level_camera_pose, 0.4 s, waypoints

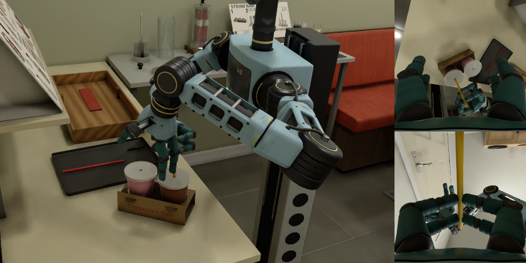R -26 551 946, 21 0 -98, 98 0 21, 2, tips 19 -9 108, 19 9 109, -19 9 108, -19 -9 108. L -89 497 825, -28 94 20, -76 -35 55, 112, tips 19 65 131, 19 -66 132, -19 -66 131, -19 66 131. Base. Camera 769, 2 47 88, 100 -5 0
R493638487521500402598500521002t500500500i500500500m500500500r500500500 L478624456472594520424465555112t500500500i500500500m500500500r500500500 B500500500

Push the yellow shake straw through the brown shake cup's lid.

R494649487521500402598500521000t500505497i500491491m500492493r500506496 Lm500500501r500500501
